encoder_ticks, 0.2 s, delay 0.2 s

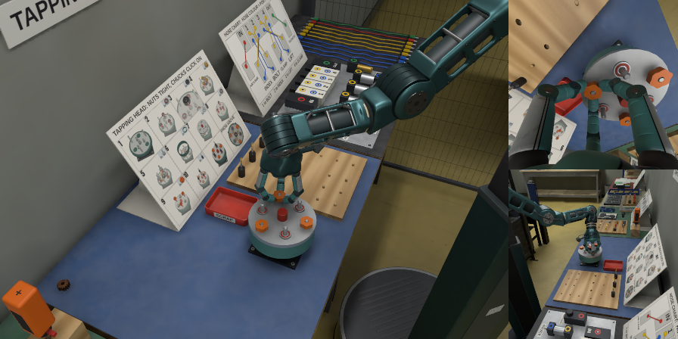R joints -91 42 47 -36 -107 -67, 135 484 95, 0 1 -100, -89 46 0, 23, tips 0 -20 152, 17 10 152, -17 10 152. Torso joints 827. Base. Camera -535 771 846, 70 -23 -68, -32 -95 -1
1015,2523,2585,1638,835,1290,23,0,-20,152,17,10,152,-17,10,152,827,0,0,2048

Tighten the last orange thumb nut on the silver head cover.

1031,2585,2462,1708,789,1473,8,0,5,139,-12,-7,132,11,-7,132,828,0,0,2048
